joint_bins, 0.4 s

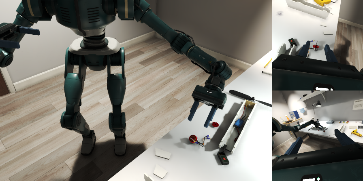R joints 30 33 -5 116 -71 70 -38, 428 -111 335, 16 99 -7, 99 -16 3, 110. L joints 23 53 -2 65 -87 64 -65, 563 492 87, 67 -44 -59, -59 -81 -7, 50. Torso joints 331. Camera 1127 288 631, -81 -2 -59, -3 100 0

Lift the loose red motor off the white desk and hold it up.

128 128 128 128 128 128 128 255 132 128 124 125 123 127 130 115 128
